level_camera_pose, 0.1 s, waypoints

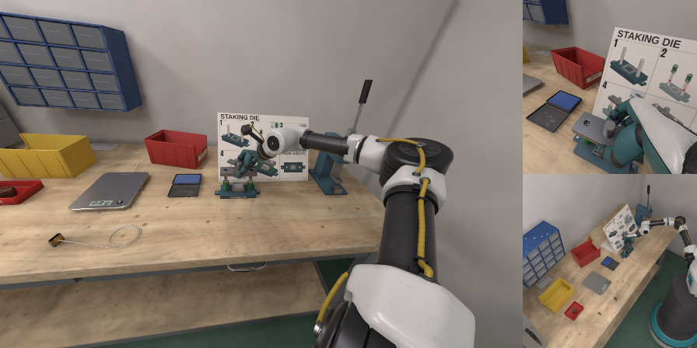R -53 347 566, -47 88 -10, -22 -1 98, 37, tips 16 20 124, 21 72 126, 4 72 125, -13 69 121, -27 69 109. Base. Head -48 27. Camera 456, 5 53 85, 100 -10 0
R487587391453588490478499598037t500500500i500500500m500500500r500500500l500500500 B500500500 E500500

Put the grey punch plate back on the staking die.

R487588391454588490479500598023t502545481i499474492m500487496r501495498l500499500 E501500
